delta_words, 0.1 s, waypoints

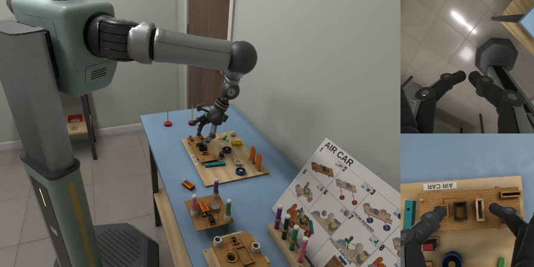R 23 667 1071, -46 88 -15, -33 -1 95, 61, tips 0 -40 145, 23 99 132, 0 39 147, -23 102 129. L -556 346 1491, 0 100 0, 80 0 -60, 3, tips 0 11 145, 23 -101 131, 0 -9 146, -23 -101 131. Base. Camera 743, 1 52 86, 100 -2 0

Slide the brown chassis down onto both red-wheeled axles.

R down 10 open 1t500500500i500504496m500500500r500500500 L right 0 tipaway 0 open 1t500500500i500498498m500500500r500498498 B500501500
